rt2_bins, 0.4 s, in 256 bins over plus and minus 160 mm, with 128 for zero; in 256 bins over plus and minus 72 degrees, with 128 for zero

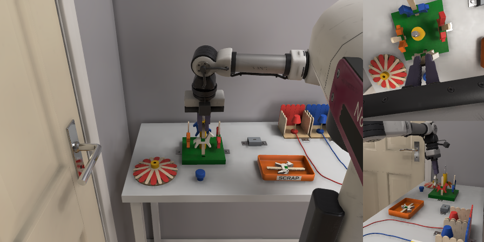R 650 400 930, 19 4 -98, 22 -98 1, 9. Camera -132 267 1383, 85 22 -48, 24 -97 -2

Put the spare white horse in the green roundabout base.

0 128 128 122 128 128 128 239
